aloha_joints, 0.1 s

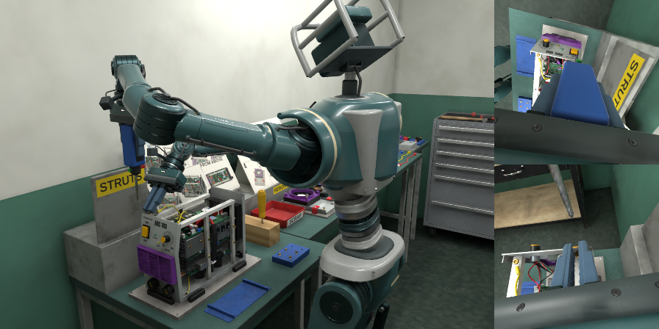R joints 76 -22 -77 41 -77 54 -49, 463 315 1064, -11 76 -64, 99 14 0, 8. L joints 122 58 -101 88 -74 106 -58, 462 353 1236, 0 0 -100, 100 2 0, 43. Torso joints 489. Base. Camera -421 1026 1480, 59 -77 -26, -80 -60 -2
[2.125, 1.018, -1.770, 1.542, -1.287, 1.848, -1.019, 0.39, 1.318, -0.381, -1.344, 0.711, -1.351, 0.938, -0.848, 0.07, 0.489, 0.000, 0.000, 0.000]

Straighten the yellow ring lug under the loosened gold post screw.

[2.127, 1.018, -1.769, 1.541, -1.286, 1.851, -1.018, 0.30, 1.331, -0.355, -1.362, 0.769, -1.374, 0.908, -0.766, 0.00, 0.489, 0.000, 0.000, 0.000]
